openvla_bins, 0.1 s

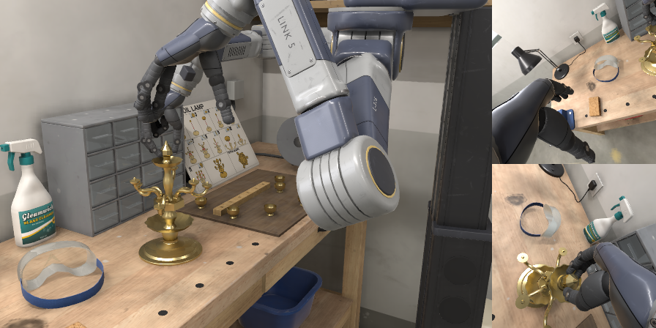R -185 -34 1114, 17 94 28, -98 19 -6, 21, tips 15 29 124, 24 63 125, 6 65 125, -10 42 56, -22 42 51. L -83 -73 700, 0 96 28, 96 8 -27, 96, tips 15 12 123, 21 -106 124, 4 -106 125, -13 -107 122, -28 -104 102. Base. Camera 536, 0 -96 -28

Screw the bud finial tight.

128 128 128 129 167 139 15 128 128 128 128 128 128 128 128 128 128 128 128 128 128 128 128 128 128 128 128 128 255 128 128 128 128 128 128 128 128 128 128 128 128 128 128 128 128 128 128
